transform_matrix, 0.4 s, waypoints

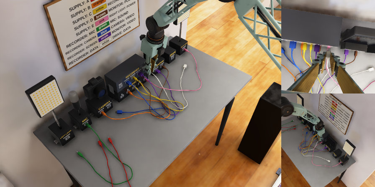R 987 -91 140, 17 0 -98, 0 -100 0, 17. Base. Camera 211 726 1168, 49 -46 -74, -72 -69 -4
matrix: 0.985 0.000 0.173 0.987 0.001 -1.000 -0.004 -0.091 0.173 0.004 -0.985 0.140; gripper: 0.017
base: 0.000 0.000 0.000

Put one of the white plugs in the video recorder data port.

matrix: 0.985 0.000 0.172 0.998 0.000 -1.000 -0.004 -0.092 0.172 0.004 -0.985 0.139; gripper: 0.000
